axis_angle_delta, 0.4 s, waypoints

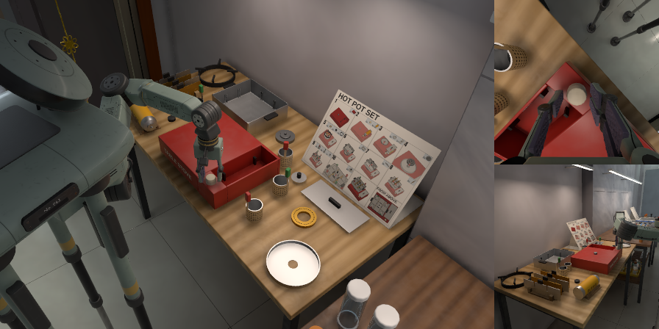R 510 -134 115, -1 0 -100, -44 90 1, 46. Base. Camera -241 -775 1080, 61 40 -68, 55 -83 0

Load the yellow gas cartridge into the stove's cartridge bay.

position: 1.0 2.8 5.3; rotation: -0.01 -0.06 1.00 2.2; gripper: 7.6
base: 0.0 0.0 0.0
